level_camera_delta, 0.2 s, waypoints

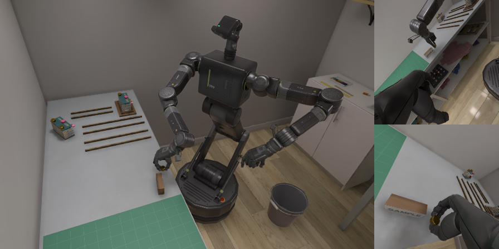R -66 940 856, 1 100 0, -99 1 11, 16, tips 16 30 124, 24 60 126, 6 62 125, -10 42 56, -22 42 51. L 366 845 811, 0 100 0, 100 0 5, 52, tips 15 -1 124, 15 -93 125, 6 -44 74, -9 -40 66, -21 -39 60. Base. Camera 1811, 4 61 80, 100 -6 0

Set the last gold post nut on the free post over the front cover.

R487474520500487500485t501514496i499493498m500491496r500500500l501499501 L500500500500500500501t500500500m500500500r500500500l500500500 B500500500
